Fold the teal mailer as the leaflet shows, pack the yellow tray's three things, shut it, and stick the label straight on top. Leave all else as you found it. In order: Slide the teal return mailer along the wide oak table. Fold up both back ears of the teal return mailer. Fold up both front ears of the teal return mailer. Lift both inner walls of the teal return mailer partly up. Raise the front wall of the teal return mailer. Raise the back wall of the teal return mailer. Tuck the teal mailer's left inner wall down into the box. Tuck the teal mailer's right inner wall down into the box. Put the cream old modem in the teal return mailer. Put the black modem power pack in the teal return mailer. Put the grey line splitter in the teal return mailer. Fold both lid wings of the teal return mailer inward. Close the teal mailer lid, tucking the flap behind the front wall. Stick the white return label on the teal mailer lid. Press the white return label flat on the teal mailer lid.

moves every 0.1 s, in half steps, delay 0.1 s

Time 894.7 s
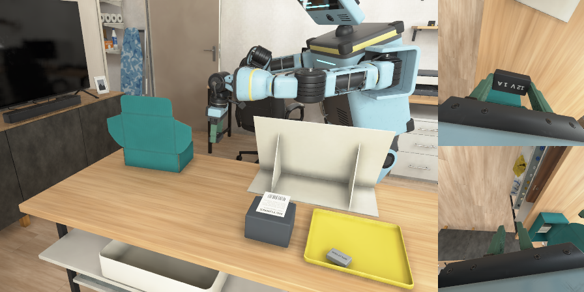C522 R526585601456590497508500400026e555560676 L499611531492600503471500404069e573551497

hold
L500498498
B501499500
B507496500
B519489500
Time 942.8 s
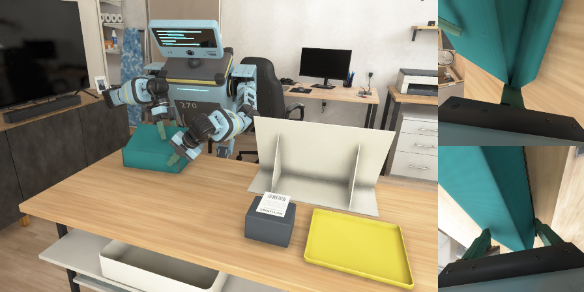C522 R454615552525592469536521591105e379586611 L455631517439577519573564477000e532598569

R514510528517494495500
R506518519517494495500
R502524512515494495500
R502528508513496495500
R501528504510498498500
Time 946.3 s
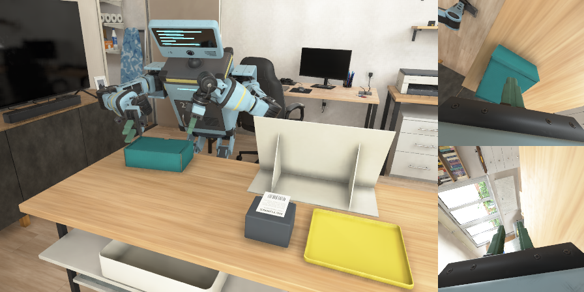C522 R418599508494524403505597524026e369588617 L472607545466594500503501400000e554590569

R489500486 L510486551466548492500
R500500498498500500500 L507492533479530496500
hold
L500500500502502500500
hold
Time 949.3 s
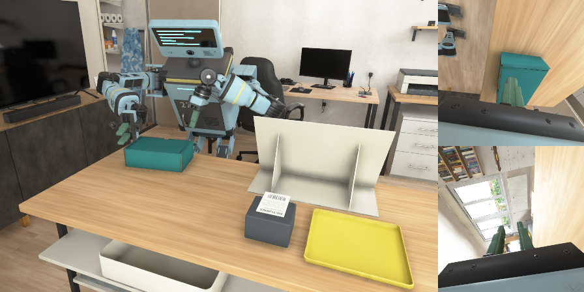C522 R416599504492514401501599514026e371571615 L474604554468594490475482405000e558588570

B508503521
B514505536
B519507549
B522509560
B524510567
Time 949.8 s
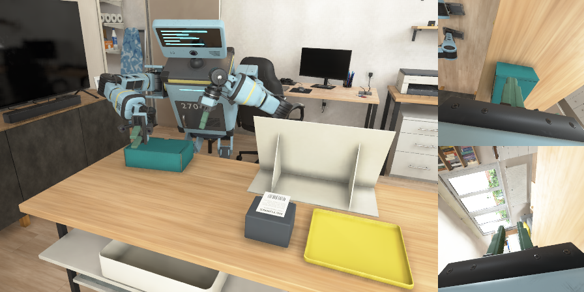C522 R438599491505514401499599514026e384571592 L491604547470594487487482402000e575588574

B526511572
B528511575
B527511574
B525510568
B523509561
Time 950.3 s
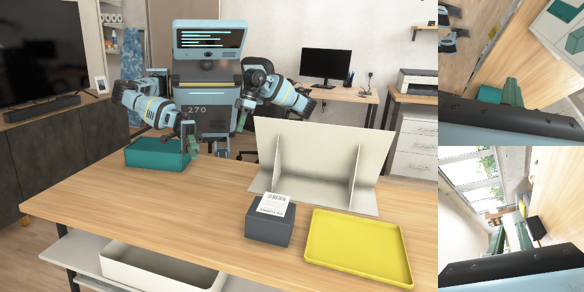C522 R490599472528514405496599513026e408571560 L527604539474594480511482402000e599588585

B519508553
B515506541
B510503527
B505501513
hold
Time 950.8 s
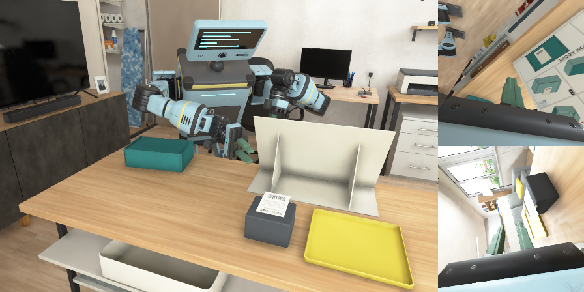C522 R529599467544514411494599512026e433571539 L553604540478594476528482406000e617588597

hold
hold
hold
hold
hold
R510528491
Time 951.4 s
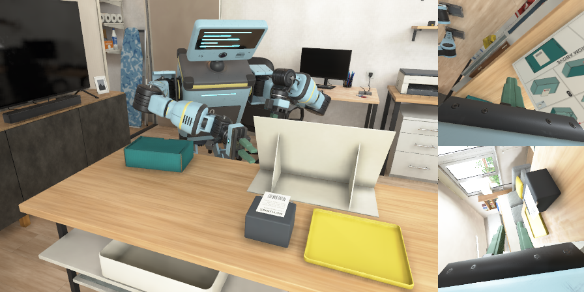C522 R530599467545514412494599512026e434571539 L554604540478594475528482406000e617588598

R520558482500502500500
R529572479
R533564480500504500500e554546503
R537560480e561538508
R537554482500502500500e560538510
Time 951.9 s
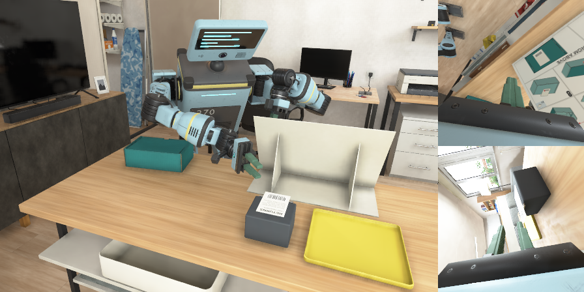C522 R536614462543514411494599513026e446582539 L554604540478594475528482406000e617588598

R524536487e538528508
R508512496
hold
hold
R513506475500500500497
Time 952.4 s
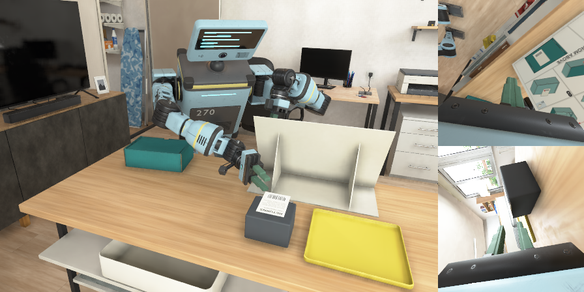C522 R540620460542514411494599513026e451586540 L554604540478594475528482406000e617588598

R525512450
R525514450
R515508465
R509502480
R506500489
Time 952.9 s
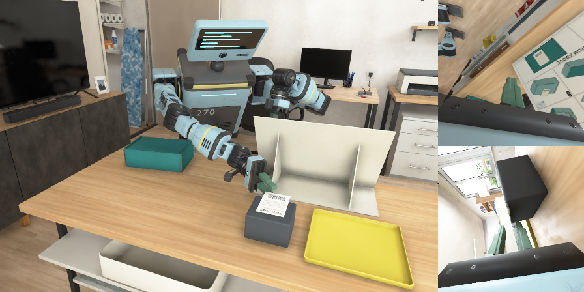C522 R545622450543514411494599512023e463591544 L554604540478594475528482406000e617588598

hold
hold
hold
R498500499500500500477
hold
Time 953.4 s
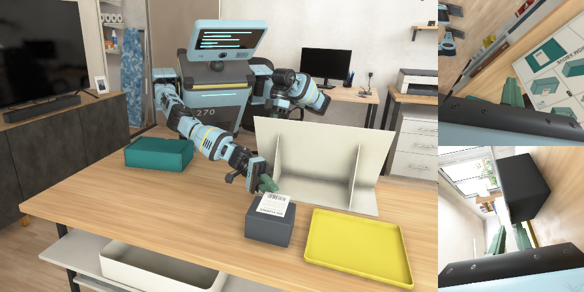C522 R545622450543514411494599512021e464592545 L554604540478594475528482406000e617588598

hold
hold
hold
hold
R500502500501500503500
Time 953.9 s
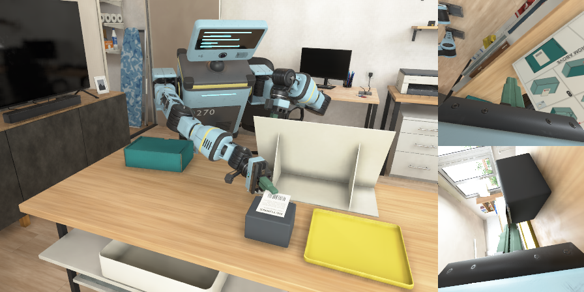C522 R545622449543513410495599512001e464592545 L554604540478594475528482406000e617588598

hold
hold
hold
hold
hold
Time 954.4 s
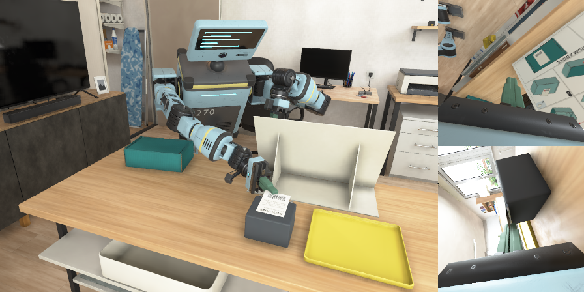C522 R545622449543513411495599512001e464592545 L554604540478594475528482406000e617588598

R500502500
hold
hold
R500498500
R500488500
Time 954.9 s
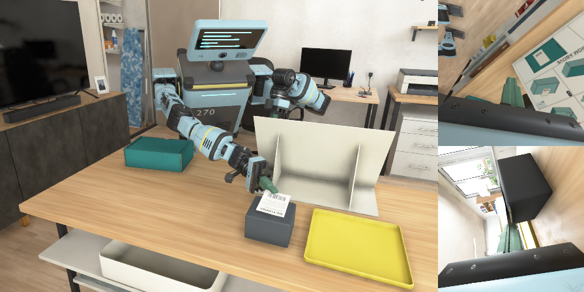C522 R545621449543513410494599512000e464591545 L554604540478594475528482406000e617588598

R498472499
R497460497
R491454495
R482452496e477458487
R469448503e453454483
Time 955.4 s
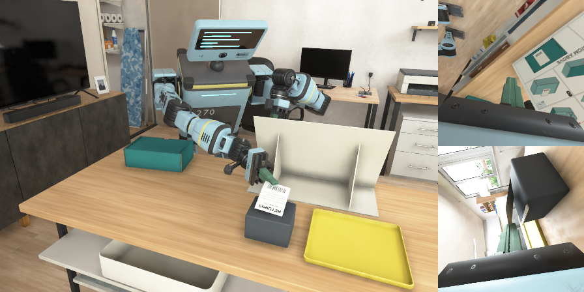C522 R544613449542514411494599513000e461586543 L554604540478594475528482406000e617588598

R457448514e435454480
R443456526e417454482
R440462531
R458478521
R486492508
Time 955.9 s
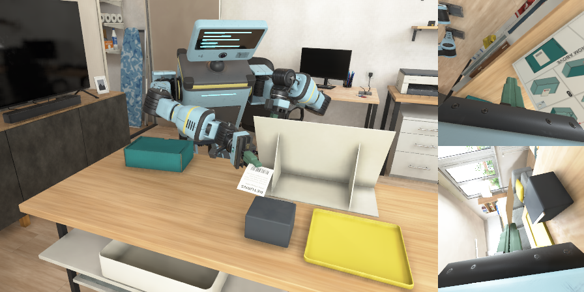C522 R530601454542514411494599513000e441573539 L554604540478594475528482406000e617588598

hold
hold
B499500499
B496499492
B490499479
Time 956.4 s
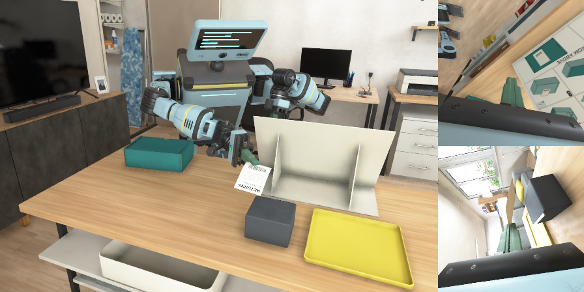C522 R529601455542514410494599513000e440573540 L553604540478594476528482406000e616588597

B483498464
B477498450
B472498440
B467498431
B466497428
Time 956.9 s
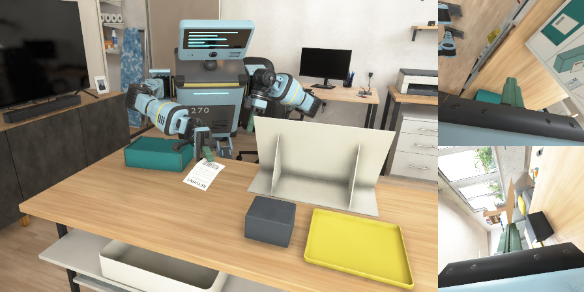C522 R486601463524514404496599514000e414573564 L525604542474594481509482402000e599588587

R500498502 B466497427
B467498430
B469498435
B474498444
B480498456
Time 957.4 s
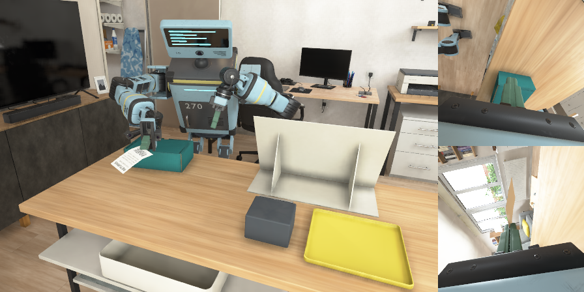C522 R433600488500514401500599514000e389573602 L491604554470594487485482403000e573588579

B486499470
B493499486
hold
hold
hold
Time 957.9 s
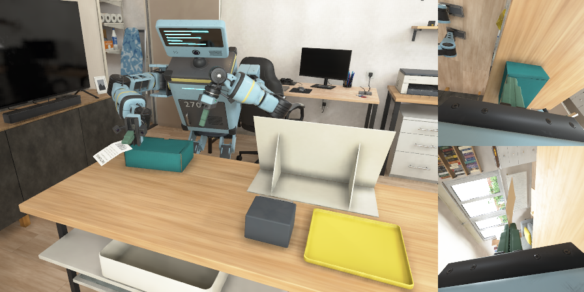C522 R423601494494514401501599514000e385573611 L484604558469594489479482404000e567588578

hold
hold
hold
hold
R511494545500486498500 L481504479
R520488592499472496500 L459508460500498500500
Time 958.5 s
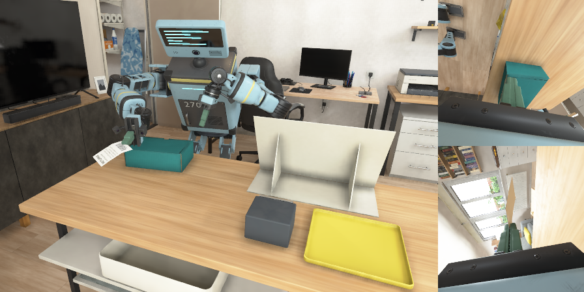C522 R423601494494514401501599514000e385573611 L484604558469594489479482404000e567588578

R519486612499468494500e404486561 L448510453
R523490614499466492500e415492563 L450510453
R527496613499464494500e421500567 L454510450498498500500
R527498611499466494500 L454508450
R526500615499466494500 L452510451500496500500
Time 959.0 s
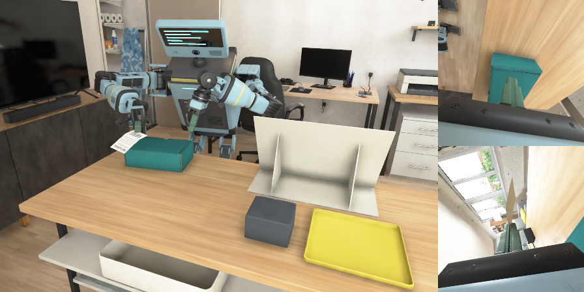C522 R429598521522513403502599514000e363571627 L472607546469594489481482404000e555588575

R524500616499466494500 L450512451
R524500616499464494500e448518571 L452510453
R525506612499466494500 L457508456498498500500
R522532590499474496500 L473506472
R516558562500484498500 L490502489
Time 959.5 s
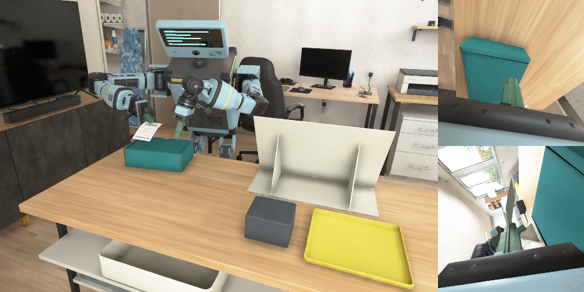C522 R435599552551510415503599514000e348576645 L460610533470595488483483403000e539585573

R509566533
R504558512500496500500
R500548500
R500536498
R500522500
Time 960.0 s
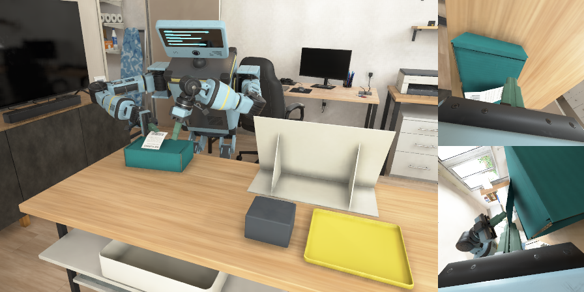C522 R438614560557510419503599514000e346591650 L459610532470595488483482403000e538585574

R500512500
R500506500
hold
hold
R501500504500502500500 L446504506
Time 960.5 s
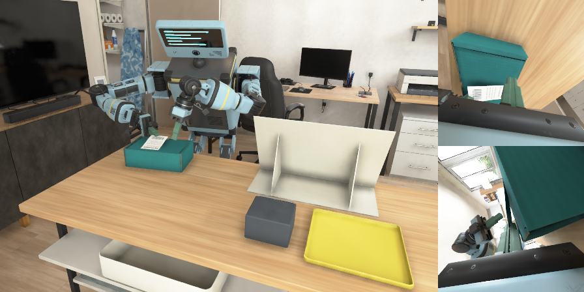C522 R438616560558510419503599514000e346593650 L459610532470594488483482403000e538585574

R501500508500504500500 L391510513
R499500506e500492498 L361514517e376478523
Re500494498 L375516515e383476532
L425528509e429496523
L474540504e481518509
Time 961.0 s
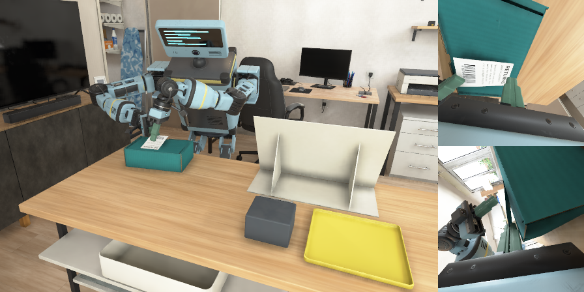C522 R438616561556510418503599514000e346592650 L432613535470595488483482403000e512581579

R502500500 L498538498e506522501
L500526500
L498520500
L500516500
L502514498
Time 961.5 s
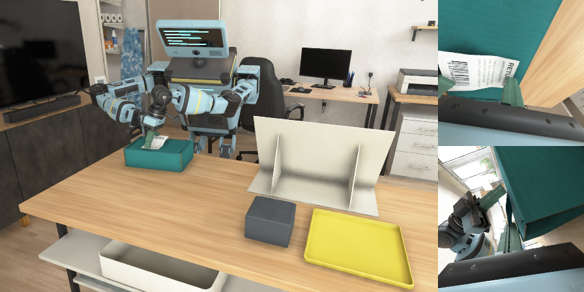C522 R438616561556510418503599514000e346592650 L431620535470594488483482403000e513585579

hold
hold
R500500498
hold
hold
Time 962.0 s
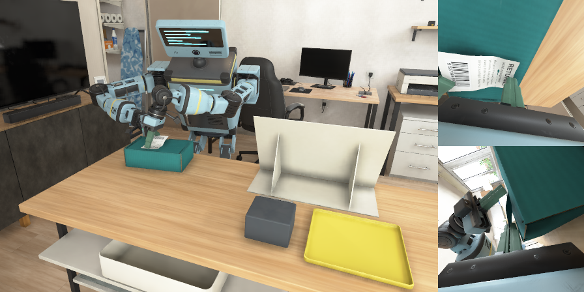C522 R438616561556510418503599514000e346592650 L431620535469594487483481403000e513585579

R500502500
R500502500500500500514
hold
hold
hold
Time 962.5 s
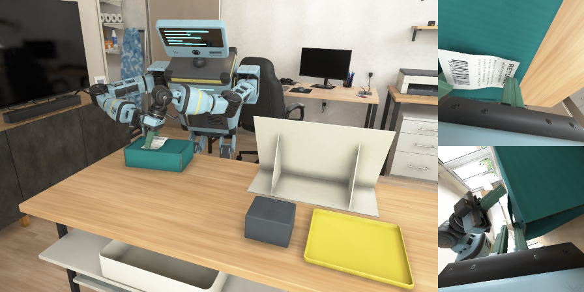C522 R438616561556509418503599514014e346592650 L431620535469594487483481403000e513585579

R496500503
R488494516
R480490529500500500506
R478488542
R463488538 L501510496
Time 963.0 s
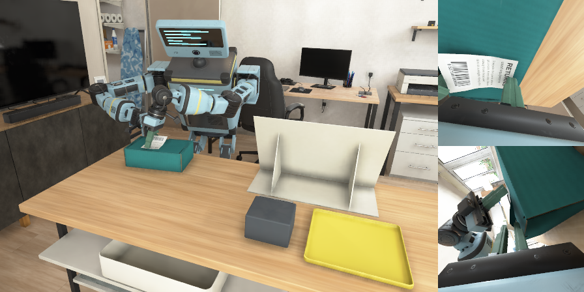C522 R435615565556509418503599514020e343591656 L430620535469594488483482403000e513585579

R440478529 L501496496
R431462523504502499503 L503488504
R448442514506506501500 L505488521
R471426508508510501504 L509496535
R482420503510512500500 L508510527
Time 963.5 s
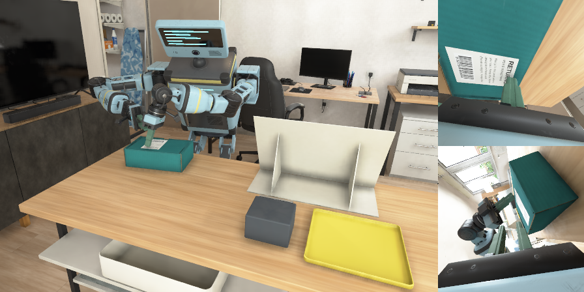C522 R422604572553512416503599516027e338580672 L431619538470594488483482403000e516586578

R486420500512514500500 L503520510
R486422500514514500504 L498520502
R484422502514516502500 L500512500
R480432503516520502506e508442511 L500506500
R476458504522524501500e507460505 L500494500
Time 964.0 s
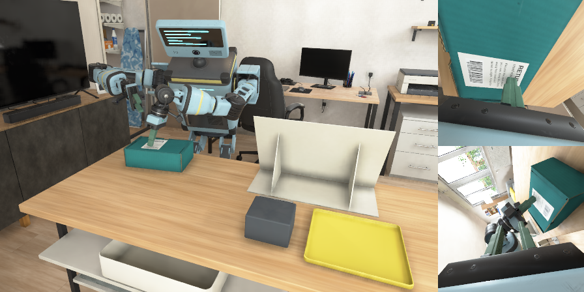C522 R417584573541523412505596527037e339562675 L432621541469594487483481403000e517588578

R474480504524524500506e506474499 L501488510
R475488506525526502500e507476493 L506488529
R473488508525528502506e508480487 L507500535
R475488508527528502500e509476482 L505518521
R473490508527526502506e511478480 L501524506
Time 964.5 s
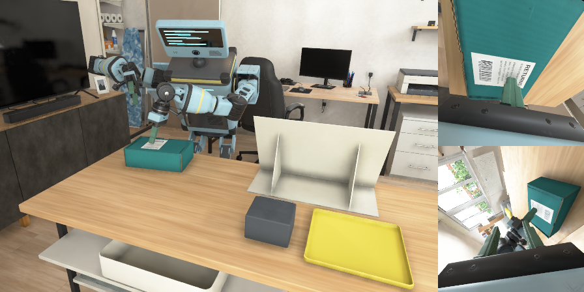C522 R410578575520543412512588546049e341556673 L433619546469594487483482403000e520589577

R473490508525526502500e511480478
R473496510525528502506e510484474 L500506500
R475508508525526502500e510492470 L500494500
R475534508523524503504e505508469 L503488510
R477568510521522503500e501530465 L506488529
